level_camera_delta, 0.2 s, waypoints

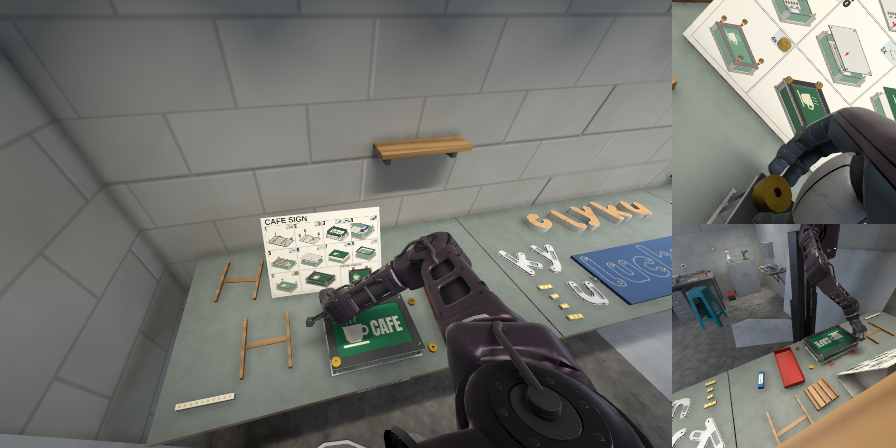R -31 711 377, 0 100 -1, -28 1 96, 27, tips 12 19 105, 20 59 105, 6 59 105, -8 33 55, -18 34 49. Base. Head -28 42. Camera 1608, 0 67 74, 100 0 0

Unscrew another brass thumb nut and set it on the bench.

R499501501500605499499t500502500i500499500m500499500r500500499l501500501 B500500500
